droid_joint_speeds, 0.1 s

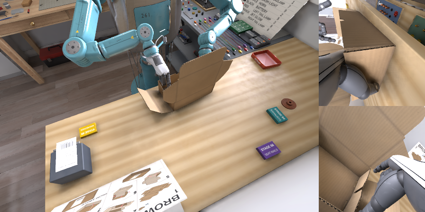R joints 71 35 -78 125 22 -91 78, 500 -98 847, 13 1 -99, 99 5 13, 86, tips 12 -26 117, 16 106 123, 6 43 74. L joints 48 47 -70 117 12 -44 -12, 521 133 762, 69 18 -70, -22 98 4, 9, tips 13 -36 122, 20 -59 123, 4 -62 124. Torso joints 225. Base. Camera 927 -276 1369, -51 18 -84, 39 92 -4

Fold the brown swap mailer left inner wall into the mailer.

[0.00, 0.00, 0.00, 0.00, 0.00, 0.00, 0.00, 0.11, 0.000, 0.000, 0.000, 0.000, 0.000, 0.000, 0.000, 0.000, 0.000, -0.01, 0.00, 0.00, 0.02, -0.01, -0.01, 0.01, 0.93, 0.000, 0.000, 0.000, 0.000, 0.000, 0.000, 0.000, 0.000, 0.000, 0.001, 0.000, 0.000, 0.00]
